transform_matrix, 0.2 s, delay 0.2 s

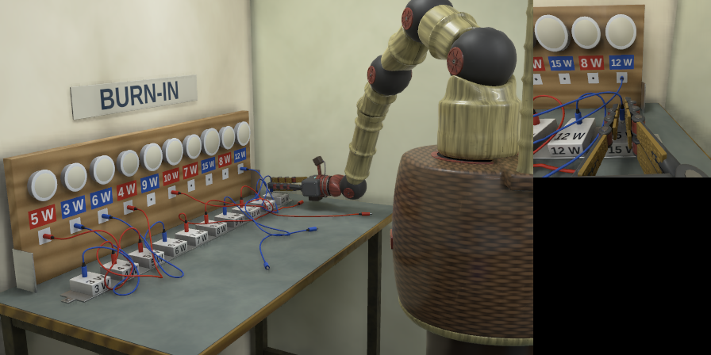R 561 -657 843, 93 -35 -8, -35 -94 2, 10. Base. Camera 238 1284 1309, 17 -96 -22, -98 -17 -3
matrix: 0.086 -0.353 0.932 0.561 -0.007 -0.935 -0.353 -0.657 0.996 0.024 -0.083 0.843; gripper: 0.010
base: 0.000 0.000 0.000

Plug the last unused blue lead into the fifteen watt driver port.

matrix: 0.097 -0.360 0.928 0.559 -0.012 -0.933 -0.360 -0.654 0.995 0.024 -0.095 0.826; gripper: 0.000
